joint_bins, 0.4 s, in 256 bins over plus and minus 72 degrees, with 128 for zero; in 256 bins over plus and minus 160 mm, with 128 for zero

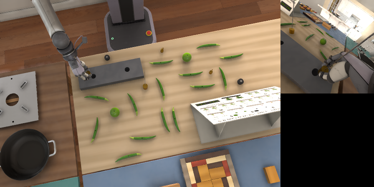R joints 109 52 53 77 -66 -31 17, 626 -233 76, -1 29 -96, 100 6 0, 16, tips 13 23 104, 21 50 105, 5 53 106, -9 36 46. Torso joints 709. Base. Camera 1098 -17 1109, -31 1 -95, 15 99 -3

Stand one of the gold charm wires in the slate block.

129 126 125 130 125 130 133 3 128 128 128 128 128 128 128 128 128 128 128 128 128 128 128 128
